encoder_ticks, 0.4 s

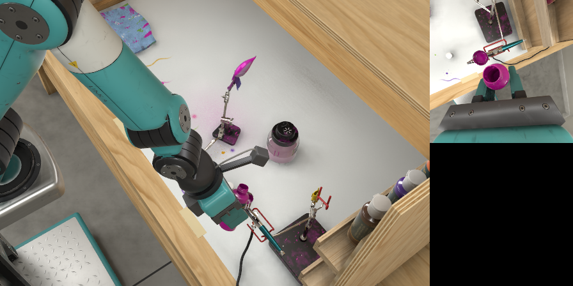R joints 41 26 135 3 -10 147, 532 -382 228, 33 -35 -87, -20 -93 30, 28. Torso joints 775. Camera 285 -664 1009, 33 45 -83, 82 -57 1
2518,2342,3584,2079,1937,3720,28,775

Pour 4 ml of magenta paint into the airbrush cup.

2412,2383,3535,2258,2055,3747,26,775
